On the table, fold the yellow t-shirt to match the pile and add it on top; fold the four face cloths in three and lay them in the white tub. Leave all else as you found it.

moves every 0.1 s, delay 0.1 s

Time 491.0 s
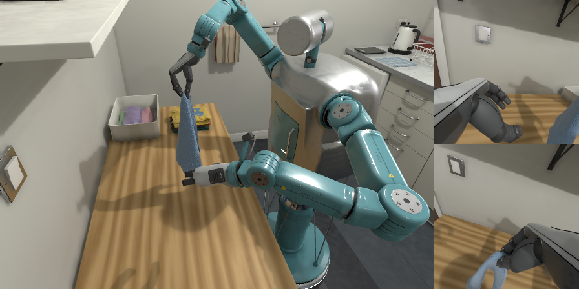C534 R472592461514593465402517505000t515539625i522550626m504546625e515538546 L488625398475564573595500533047t515484624i521422625m504422625e591608347

hold
hold
R500500501502502499500 L500503502501499501500
R500500502504504497500e496502494 L499506504503499501500
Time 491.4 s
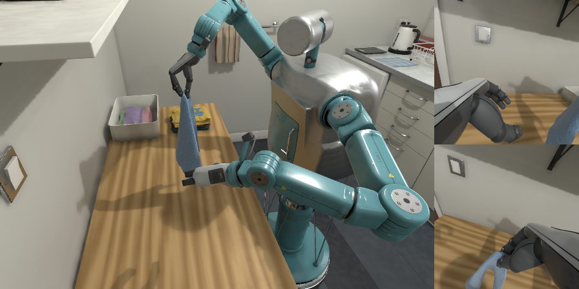C534 R472592462514593465402517505000t515539625i522550626m504546625e515538546 L488625398475564573594500533047t515484624i521422625m504422625e591608347

R501500502505506495500 L499509505504498502500
R500500503506508494500e495503488 L499512507505497502500
R500500504507509493500 L500513508506497502500
R501500504508509493500 L499512508506497502500
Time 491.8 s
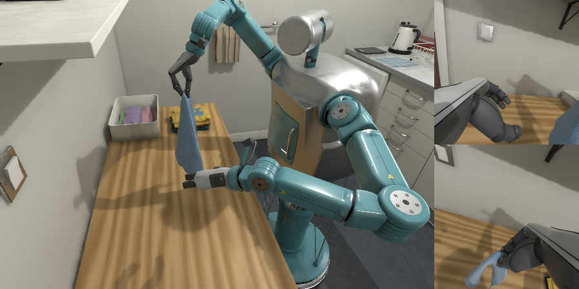C534 R472592463518594471404523516000t515539625i522550626m504546625e514538543 L488629401471558576593500536047t515484624i521422625m504422625e592609347

R501500504508509493500 L499512508506497503500
R501500504508509493500e497504484 L499512509506497503500
R500501504507509494500e494507485 L500511509506497502500
R500501504507509494500e495507485 L500511509505497502500e501508502
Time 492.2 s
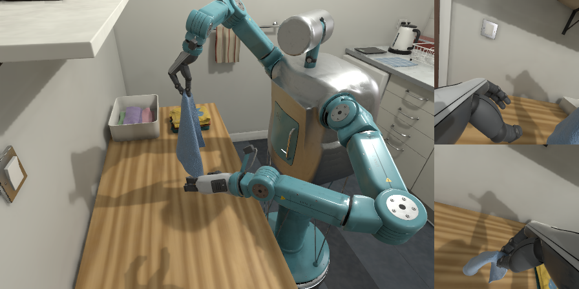C534 R473592465525595479410531532000t515539625i522550626m504546625e513539536 L487634404465550579592500540047t515484624i521422625m504422625e593612348

R501500504507509493500e497504484 L499510509505497502500e500509503
R501501504506509492500 L500510509505497502500
R500501505505510492500 L500510509505497503500
R500502505505510492500 L499510509505498503500
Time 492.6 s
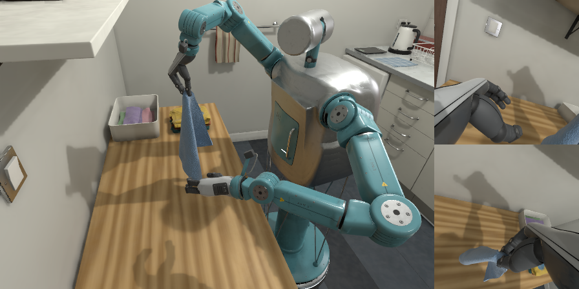C534 R474593467532593484419536547000t515539625i522550626m504546625e511542530 L487638408460543581590500544047t515484624i521422625m504422625e594617349

R500502505504510492500 L499510510504498502500
R500502505504510492500 L500510510504497502500
R500502506504509492500 L500509510504497503500
R501502506504509492500 L500509510504498503500
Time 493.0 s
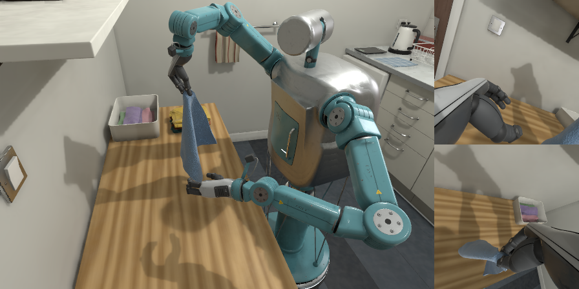C534 R474593469541590484432542560000t515539625i522550626m504546625e509544525 L486642413456536582588500548047t515484624i521422625m504422625e595626353

R501502506504510492500 L500509510504498502500
R501502506504510492500 L500508510504497502500
R501502506504510492500 L500508511505497502500
R501503506504509492500 L500508511504498502500
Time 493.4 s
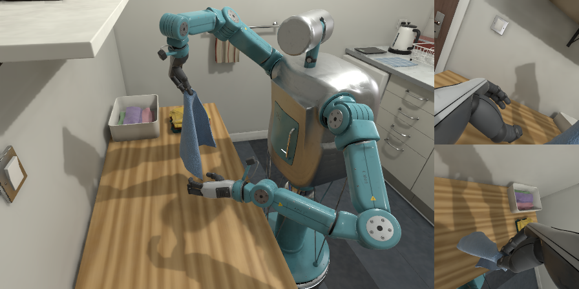C534 R475594472549585482447546572000t515539625i522550626m504546625e508548522 L486645417451529582586500551047t515484624i521422625m504422625e596636359

R501502505503507493500 L500506508503498502500
R500502503502505495500 L500504505
R500501501501503498500 L500502503501499501500
L500501501
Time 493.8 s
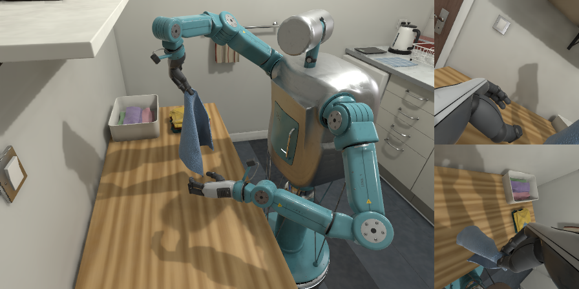C534 R475595474555581480458547578000t515539625i522550626m504546625e506551519 L486647420449525582585500553047t515484624i521422625m504422625e598643364

hold
hold
hold
hold
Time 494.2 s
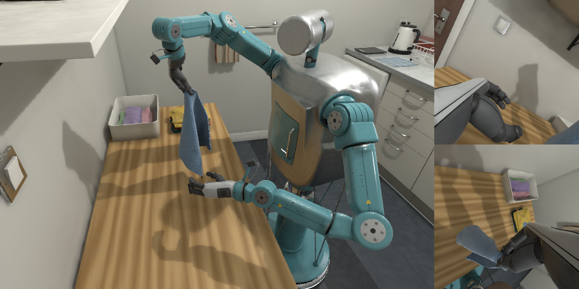C534 R475595474554582480459547578000t515539625i522550626m504546625e506551519 L486648420448525582585500553047t515484624i521422625m504422625e598644365

hold
hold
hold
hold
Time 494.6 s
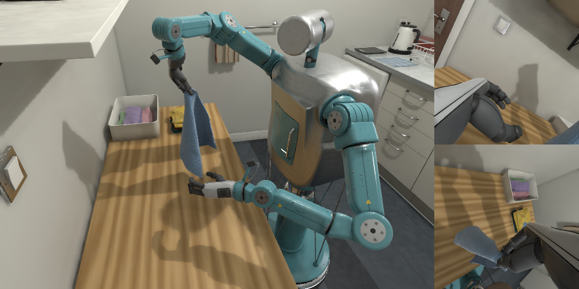C534 R475595474554582480459547578000t515539625i522550626m504546625e506551519 L486648420448525582585500553047t515484624i521422625m504422625e598644365

hold
hold
hold
hold
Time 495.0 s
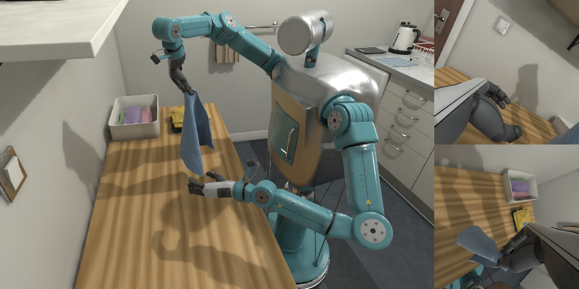C534 R475595474554582480459547578000t515539625i522550626m504546625e506551519 L486648420448525582585501553047t515484624i521422625m504422625e598644365

hold
hold
hold
hold
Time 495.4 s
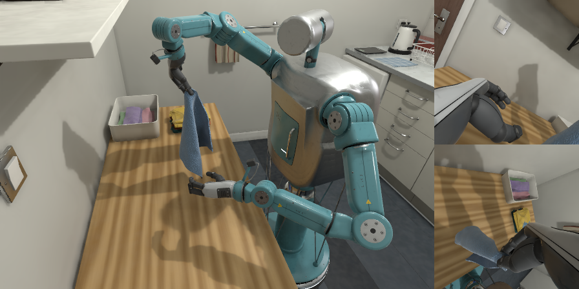C534 R475595474554582480459547578000t515539625i522550626m504546625e506551519 L486648420448525582585501553047t515484624i521422625m504422625e598644365

hold
hold
hold
hold
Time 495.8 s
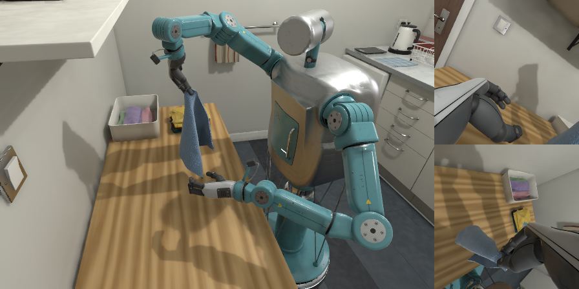C534 R475595474554582480459547578000t515539625i522550626m504546625e506551519 L486648420448525582585501553047t515484624i521422625m504422625e598644365

hold
hold
hold
hold
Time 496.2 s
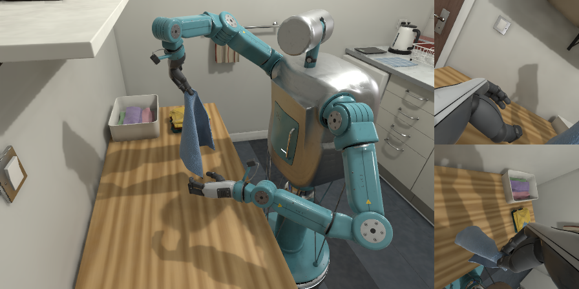C534 R475595474554582480459547578000t515539625i522550626m504546625e506551519 L486648420448525582585501553047t515484624i521422625m504422625e598644365

hold
hold
hold
hold
